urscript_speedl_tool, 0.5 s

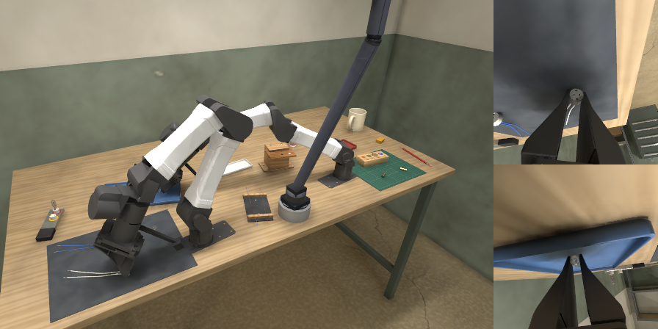R -268 644 908, -71 70 -6, 12 3 -99, 11. L -283 644 557, -43 88 -19, 2 -20 -98, 16. Camera 660, 1 51 86, 100 -2 0

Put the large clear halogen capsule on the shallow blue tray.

speedl(in_tool([-0.002, 0.000, 0.005, 0.00, -0.03, 0.00]), a=5) # right
rq_move(225) # right
speedl(in_tool([0.000, 0.000, 0.000, 0.00, 0.00, 0.00]), a=5) # left
rq_move(217) # left
